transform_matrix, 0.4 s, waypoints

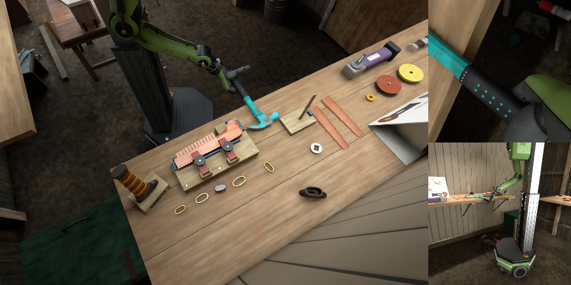R 373 -203 832, 94 24 -23, -13 -37 -92, 96, tips 15 -12 123, 21 106 124, 3 106 125, -13 107 122. Base. Camera 223 -876 1623, 1 43 -90, 100 -3 -1
matrix: 0.306 -0.128 0.943 0.373 -0.898 -0.368 0.241 -0.203 0.316 -0.921 -0.228 0.832; gripper: 0.096; thumb: 0.015 -0.012 0.123; index: 0.021 0.106 0.124; middle: 0.003 0.106 0.125; ring: -0.013 0.107 0.122
base: 0.000 0.000 0.000

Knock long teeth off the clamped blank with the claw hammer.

matrix: 0.307 -0.129 0.943 0.379 -0.896 -0.374 0.240 -0.200 0.322 -0.918 -0.230 0.834; index: 0.022 0.106 0.124; middle: 0.004 0.106 0.125
base: 0.000 0.000 -0.001
